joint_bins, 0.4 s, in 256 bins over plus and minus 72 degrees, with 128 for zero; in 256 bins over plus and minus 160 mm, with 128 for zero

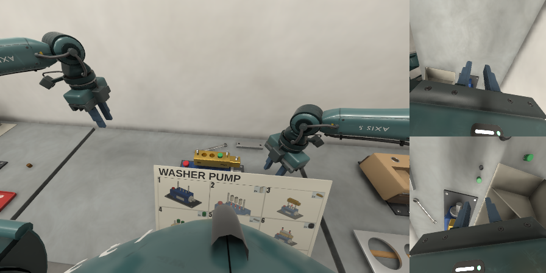R joints 99 46 -116 109 -84 66 -60, 415 -181 146, -7 10 -99, -87 -49 1, 34. L joints 120 62 -122 94 -77 84 -62, 468 372 270, 0 1 -100, 100 0 0, 28. Torso joints 479. Base. Head 6 45. Camera 110 8 589, 70 8 -71, 11 -99 0

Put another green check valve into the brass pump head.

115 125 119 120 119 113 124 80 128 128 128 128 128 128 128 65 127 128 128 128 128 128
